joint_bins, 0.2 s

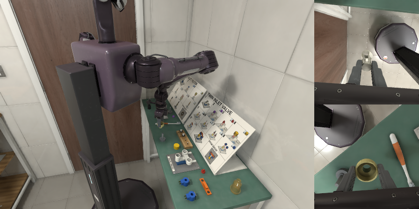R joints 92 21 -127 117 -56 -13 70, 320 -80 71, -1 0 -100, 93 36 -1, 45. L joints 113 66 -129 139 -71 -7 123, 306 241 177, 0 0 -100, -58 -81 0, 19. Torso joints 863. Base. Camera -348 -632 701, 66 57 -49, 66 -75 0

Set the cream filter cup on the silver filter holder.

147 123 136 131 121 149 83 82 128 128 128 128 128 128 128 1 128 128 128 128
